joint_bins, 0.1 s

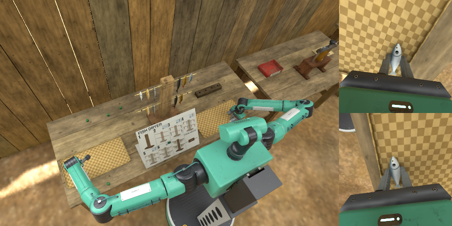R joints 72 85 -100 126 -109 68 -52, 380 -421 17, 0 0 -100, 99 11 0, 26. L joints 65 84 -87 73 -86 68 -88, 457 735 18, -1 0 -100, -97 -23 1, 26. Torso joints 591. Base. Camera -146 547 1481, 45 -31 -84, -46 -88 8

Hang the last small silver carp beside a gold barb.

130 130 130 130 131 132 127 52 130 130 130 130 127 131 129 52 128 128 128 128
